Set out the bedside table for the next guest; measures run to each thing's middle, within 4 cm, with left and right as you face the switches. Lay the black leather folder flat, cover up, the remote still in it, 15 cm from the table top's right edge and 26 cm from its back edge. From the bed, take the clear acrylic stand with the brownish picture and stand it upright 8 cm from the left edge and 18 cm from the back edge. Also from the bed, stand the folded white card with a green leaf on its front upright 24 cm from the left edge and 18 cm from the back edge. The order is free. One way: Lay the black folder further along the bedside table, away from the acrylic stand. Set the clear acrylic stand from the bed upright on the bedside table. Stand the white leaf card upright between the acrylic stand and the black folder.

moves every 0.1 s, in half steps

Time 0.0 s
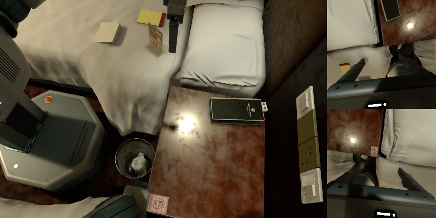C564 R484655245500600500479500402128e407600211 L512653393500600500479500402128e460599459

R498498501 L498498501
L503502498499500498500
L511510492499500496500
L529528479499498491500
L547546467499496484500
L567562456498494480500
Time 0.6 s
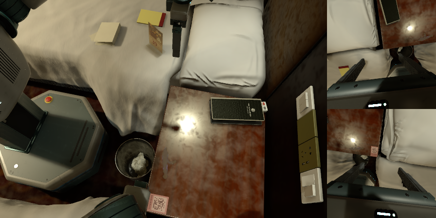C564 R484655245500600500479500402128e408600211 L516657390504600500480500402128e462602457

L578570448497494475500
L586576445496494473500e529534455
L587578444495492472500
L587580444495492472500
L589578442495494472500
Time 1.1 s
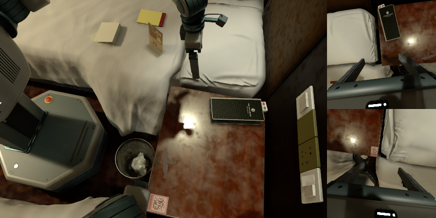C564 R484655245500600500479500402128e408600211 L535674378523597498486501401128e468609448

L589580442495494472500
L589578442497494471500e527548437
L587578444497492471500
L587576444497492471500
L587576444495494472500
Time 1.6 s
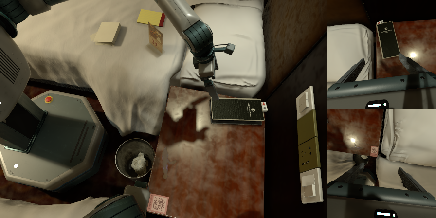C564 R484655245500600500479500402128e407600211 L555692366542591498491502400128e474620434

L587576444495494472500
L584574446495494472500e516562415
Re505500504 L578568448496494473500e511562414
L563554458497494478500
L545538471497496482500
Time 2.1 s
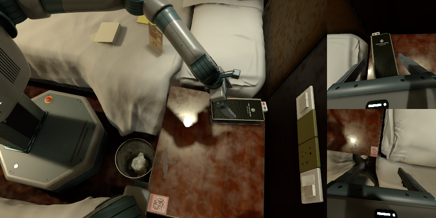C564 R484655245500600500479500402128e407600211 L573708355557582498496500400128e477633417

L529522485
hold
hold
hold
hold
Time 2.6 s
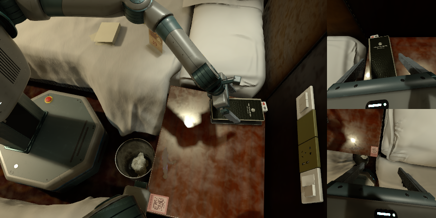C564 R484655245500600500479500402128e407600211 L577711353561579498497500400128e478636413

hold
hold
L497496502
hold
hold
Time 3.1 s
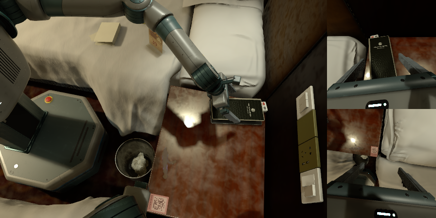C564 R484655245500600500479500402128e407600211 L576710353561579498497500400128e478636414

hold
L502506503
L507516503
L512528504
R498498501 L517538503
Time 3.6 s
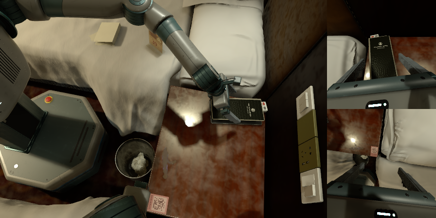C564 R484655245500600500479500402128e407600211 L578713353561579498497500400128e477638413

L518542502
L517540500500500497500
L514534500
L510526500
L507516503
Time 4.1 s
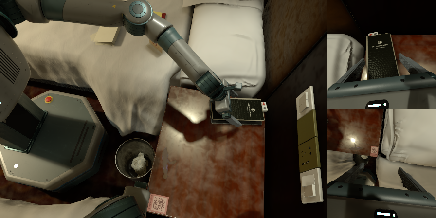C564 R484655245500600500479500402128e407600211 L582722353562579498497500400128e477645407

hold
hold
hold
L498498501500500500460
L498498501500500500460
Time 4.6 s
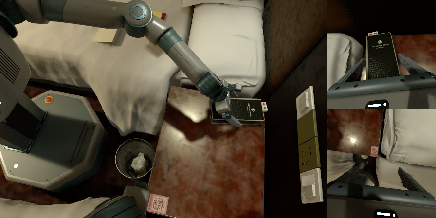C564 R484655245500600500479500402128e407600211 L582723353562579498497500400110e477646406

L497498500500500500460
L497498500500500500490
L496498501500500500490
L497498502500500500490
hold
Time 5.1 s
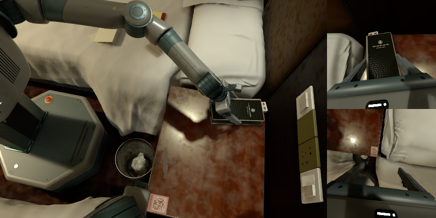C564 R484655245500600500479500402128e407600211 L582723353562579499497500400106e477646406

hold
hold
L498498501
hold
hold
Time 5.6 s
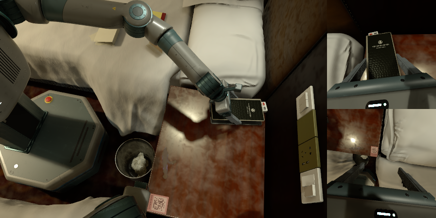C564 R484655245500600500479500402128e407600211 L582723353562578499497501400105e477646406

L496486498498502501500
L493474493e500486500
L487454482e502470496
L477444467
L460452443500502500500
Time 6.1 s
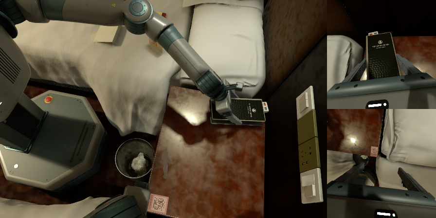C564 R484655245500600500479500402128e407600211 L581717350561579498496500400105e477641407

L448468422
L436484405
L432490399e494494446
L430494397499502498500e495498437
L429494396e492496433
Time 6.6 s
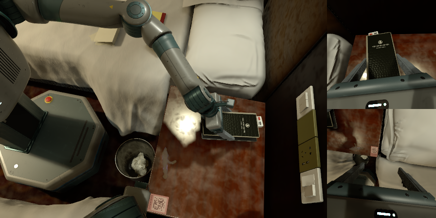C564 R484655245500600500479500402128e407600211 L569714332561579497495500400105e477638398

L429496396e488502430
L431496395500502500500e483502424
L431496395e480504419
L429496396500502500500e479508417
L428496394499502498500e475510415
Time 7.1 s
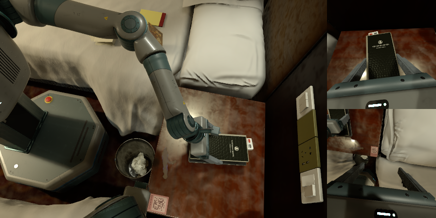C564 R484655245500600500479500402128e407600211 L554713306561579496494500400105e474638382

L429496396e470508411
L433496398499502498500
L436500405
L447510425
L461518444
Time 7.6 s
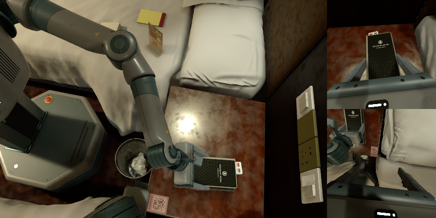C564 R484655245500600500479500402128e407600211 L540714284561579495493500400105e468640364

L474528467
L482532478
L489532488
L491528491
L495516496
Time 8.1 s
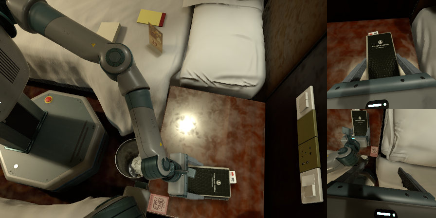C564 R484655245500600500479500402128e407600211 L536722279561579495493500400105e464645358

hold
hold
L497498502
hold
hold
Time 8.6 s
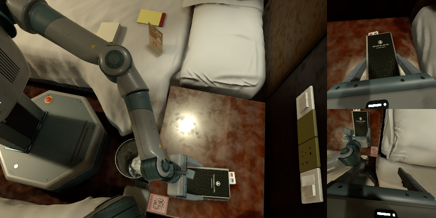C564 R484655245500600500479500402128e407600211 L536723278562578495493500400105e463646358

hold
L498498501498500501523
hold
hold
hold
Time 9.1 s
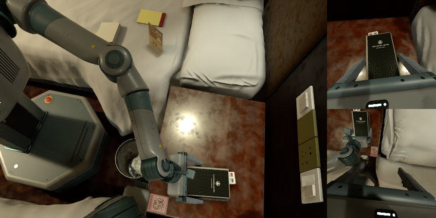C564 R484655245500600500479500402128e407600211 L536723278561579495493499400128e463646358

L495492503
L489482505
L477460506e511468509
L463436506
L453422521501498502500
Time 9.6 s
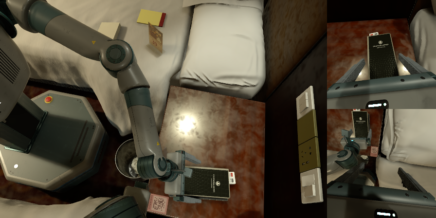C564 R484655245500600500479500402128e407600211 L533717279562579495493499400128e466641361

L448420541502496503500
L453432569501492504500
Re504504502 L461450598499486506500e535452585
L468466618499482506500e534462598
L470474628499480506500e531466603
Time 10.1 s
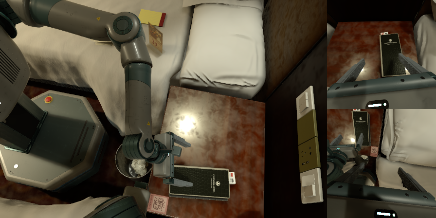C564 R484655245500600500479500402128e407600211 L524705291560580498498499400128e473629377

L471476633499480506500e526470604
L471476633499480506500
L471478633500480507500
L471478633500480507500
L471478633500480507500e507482605
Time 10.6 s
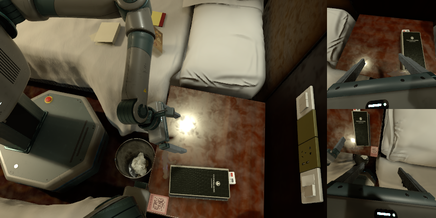C564 R484655245500600500479500402128e407600211 L517699322557582506514498401128e477623400

L471478633499480506500e502476604
L471476633499480506500
L471478633499482506500
L471478633500482507500
L473478632500480507500e483486605
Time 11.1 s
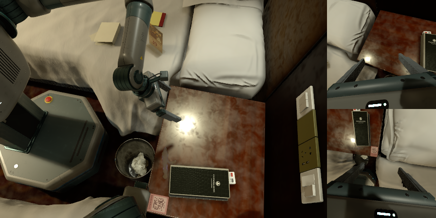C564 R484655245500600500479500402128e407600211 L510695350552584512527497404128e476619425

L470478631500480507500e477484604
L470480631499480506500e472488610
L468482632499480506500e466492612
L468484632499480506500e460494611
L467488631499480506500e455496610
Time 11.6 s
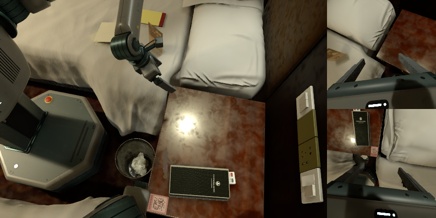C564 R484655245500600500479500402128e407600211 L503691378547587518541497409128e469616449

L466488629499480506500
L465490627499480506500
L463494628500482507500
L463496628500482507500
L463496628499482506500e423510603
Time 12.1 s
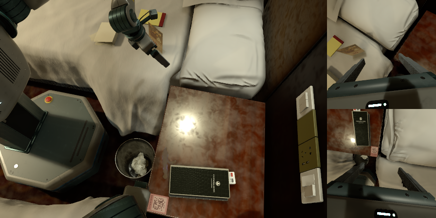C564 R484655245500600500479500402128e407600211 L495689406540589523553498415128e455617473

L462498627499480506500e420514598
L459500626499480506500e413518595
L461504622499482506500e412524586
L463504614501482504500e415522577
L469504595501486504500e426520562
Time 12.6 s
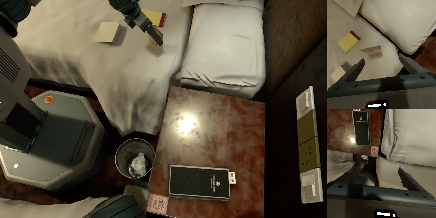C564 R484655245500600500479500402128e407600211 L487689433533590527564499423128e435621494

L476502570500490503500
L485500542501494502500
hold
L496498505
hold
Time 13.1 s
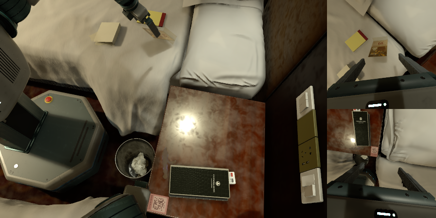C564 R484655245500600500479500402128e408600211 L484690442531591528568500426128e427623500

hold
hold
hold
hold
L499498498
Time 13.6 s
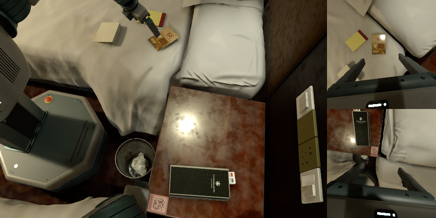C564 R484655245500600500479500402128e408600211 L484690443531591529568500427128e427623500

hold
hold
L503506505
L512516514502502496500
L526534530505504494500
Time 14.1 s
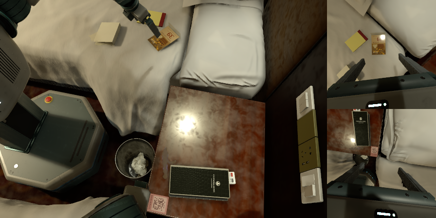C564 R484655245500600500479500402128e408600211 L485691443531591529568500426128e427624500

L538550544508506490500
L552564556510508486500
L558574565511508485500
L561576570513510484500
L561578570513510484500
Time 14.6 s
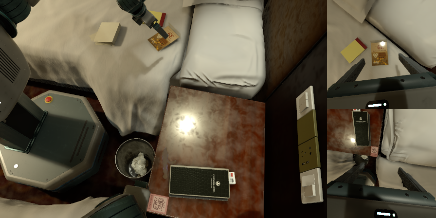C564 R484655245500600500479500402128e407600211 L496705455540585533564500423128e423630503

L558574565511510485500e493520507
L553566558510510486500e497514502
L541548545508508487500
L526532530
hold
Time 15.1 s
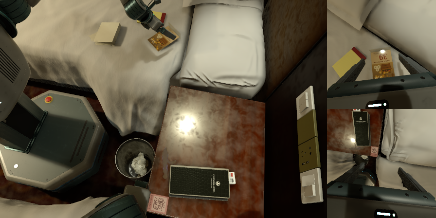C564 R484655245500600500479500402128e408600211 L506719467550579537559500419128e422634503

L505504507
hold
hold
hold
L497508500502500499500
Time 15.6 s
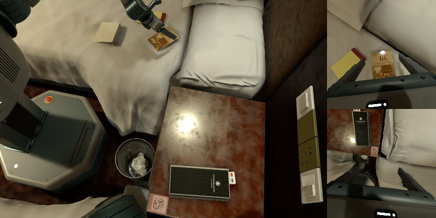C564 R484655245500600500479500402128e408600211 L507720468551578537559500419128e422634504

L497520500
L497532500502498499500
L498536501
L498540501
L498538501
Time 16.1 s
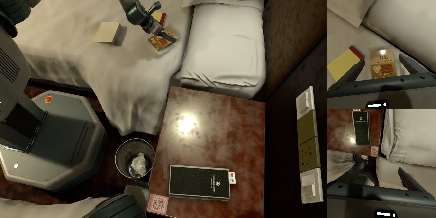C564 R484655245500600500479500402128e408600211 L507727468551578538560500420128e424636502

L497534500
L497528500
L497518500
hold
hold
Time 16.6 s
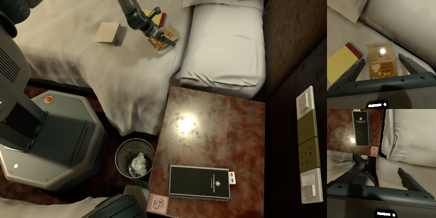C564 R484655245500600500479500402128e408600211 L506733468551578538560500420128e426638501

L499498498500500500496
hold
L499496498500500500473
hold
hold
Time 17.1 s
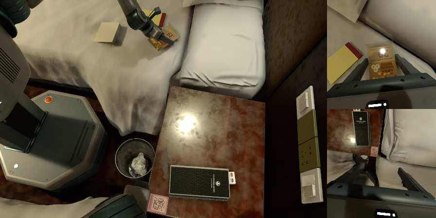C564 R484655245500600500479500402128e408600211 L506733468551578538560500420102e426638501

hold
L498496501500500500495
L498486501
L500472500502502499500
L498454497506508501500
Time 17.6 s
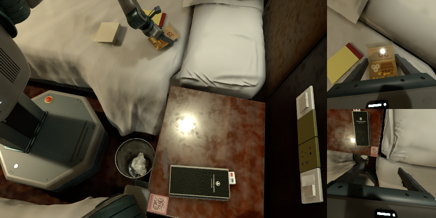C564 R484655245500600500479500402128e408600211 L506731468551578538559500419102e425638501

L497442492510516503500
L498440490515524504500
L498444487522532507500e493480507
L497448485523536508500
L497448485526538509500
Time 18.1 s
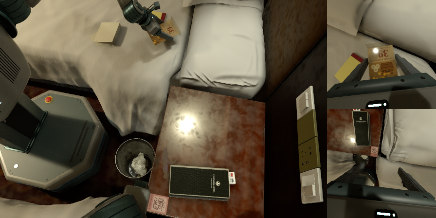C564 R484655245500600500479500402128e408600211 L506721467554576537545511412102e422634503

L494448485524538510500
L494448485523538508500
L496448483523538508500
L496450483525538507500
L497452485523536508500
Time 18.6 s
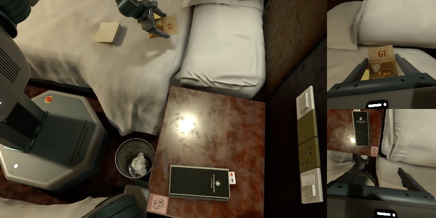C564 R484655245500600500479500402128e408600211 L505709463559573533514531406102e418632506

L495456486522532507500
L498466490516524506500
L497476492512516504500
L498486494506510501500
hold
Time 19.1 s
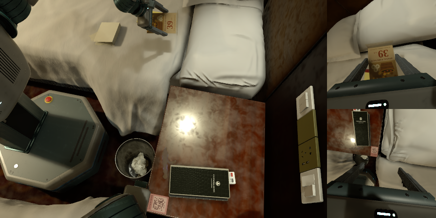C564 R484655245500600500479500402128e408600211 L505702461562572531496542410102e416631507

hold
L498496501500500500500
hold
hold
L499496491503504500500
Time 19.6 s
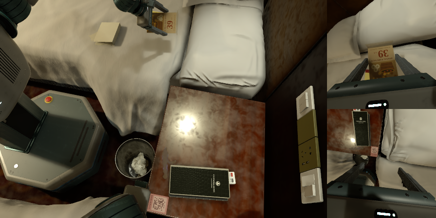C564 R484655245500600500479500402128e408600211 L505702461562572531495542410102e415631507

L499492484506508501500
L499488467514516502500
L499482454519524503500
L499478440523530506500e546480475
L499476432525534504500e548478474
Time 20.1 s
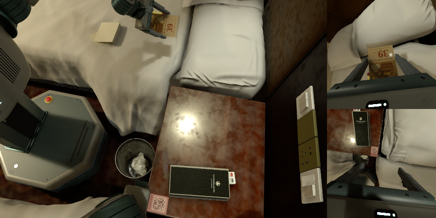C564 R484655245500600500479500402128e408600211 L505700453564571529482551416102e420630504

L499476430526536506500e551476469
L499476430528538505500
L499476430528538505500
L499476430528538505500
L501476428528536505500
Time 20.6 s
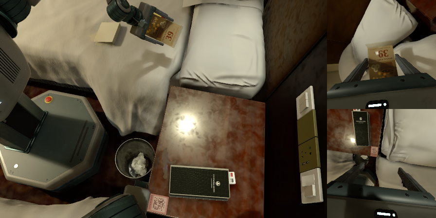C564 R484655245500600500479500402128e408600211 L506695438569568525459565436102e431625498

L501476428528536505500e556470451
L502478426528536505500
L502480426528536505500
L503482424529536504500
L504482426529536504500
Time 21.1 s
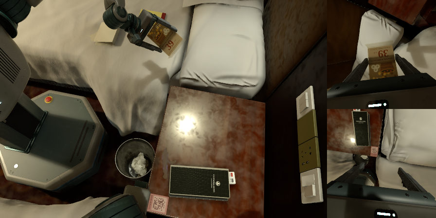C564 R484655245500600500479500402128e408600211 L507691424572566521443573462102e443619488

L506484425530536501500
L508486424530536501500e551470437
L507488422530536501500e551468430
L509488423530536501500e547472431
L510488424532536500500e544492437
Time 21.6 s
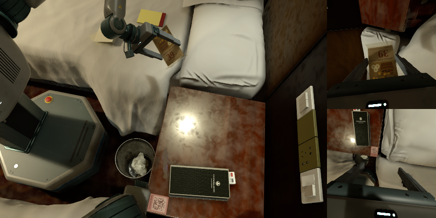C564 R484655245500600500479500402128e407600211 L509689405576563515436577500102e454613474

L514490426530534498500e541502440
L517494430530534498500
L521498432530534498500
L528498436530534498500
L534498440532534497500
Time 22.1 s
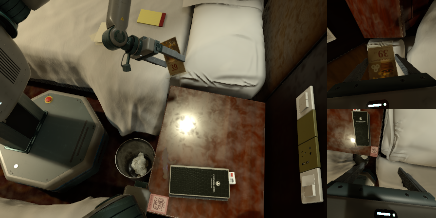C564 R484655245500600500479500402128e407600211 L514688390579560509441573535102e462611461

L539502444532534497500e523502457
L544504447531534495500e520512466
L549508451531534495500
L552508456533534494500
L558510457533534494500e515518470
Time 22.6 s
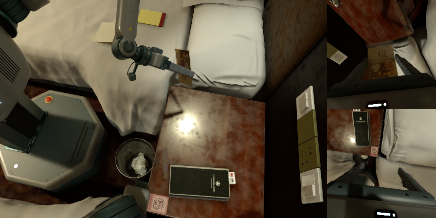C564 R484655245500600500479500402128e407600211 L524689379582557503455561565102e467611452

L563512461531532493500e515524472
L565516464531532493500e514530475
L568514465533532491500e514532478
L568514465533532491500e513526476
L568514465531532493500e512516472
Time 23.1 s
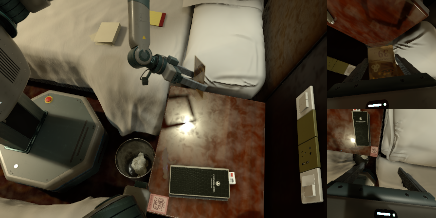C564 R484655245500600500479500402128e407600211 L539693370585553497476543587102e470616446

L566516466531534493500e512524475
L566516466531534493500e512524472
L566516466533532491500e513526469
L568516465533532491500e513530469
L565516464531532493500e511526468
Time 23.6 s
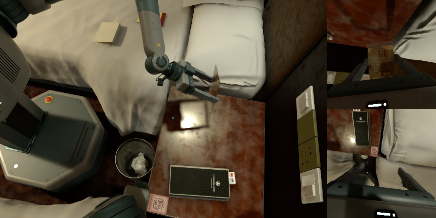C564 R484655245500600500479500402128e407600211 L554697363586551489501520598102e472621440

L565518464531532493500e513522459
L555526471525526494500e513528459
L546534475519520496500e511544468
L535540483510512498500e509548474
L525544487506506498500e507550475
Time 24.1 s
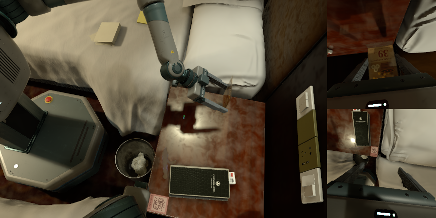C564 R484655245500600500479500402128e407600211 L567704356584551483519501598102e475627434

L518540490e506540477
L513534494
hold
L500508500
hold
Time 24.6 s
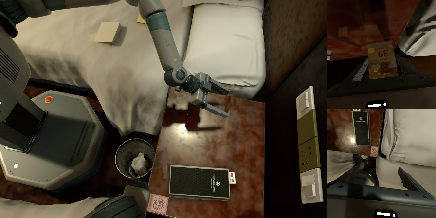C564 R484655245500600500479500402128e407600211 L570711355585550482520500598102e476633430

hold
hold
hold
hold
hold
